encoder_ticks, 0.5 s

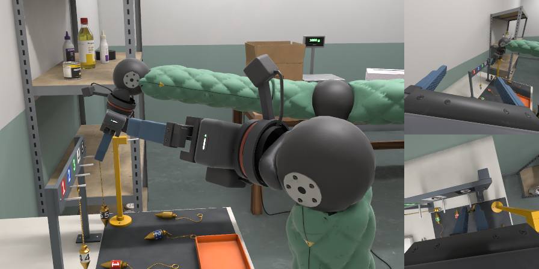R joints 82 0 -65 44 -115 76 3, 1090 131 253, 32 25 -91, 60 -80 -1, 17. L joints 34 4 34 138 42 -96 142, 661 434 452, 97 -24 -7, -25 -92 -31, 110. Torso joints 691. Camera 371 860 609, 48 -82 -29, -86 -51 0
2977,2050,1310,2548,737,2913,2078,17,2435,2092,2439,3613,2526,956,3666,110,691

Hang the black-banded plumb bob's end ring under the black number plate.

2994,2009,1312,2462,743,2894,2040,1,2435,2092,2438,3613,2525,956,3667,110,691
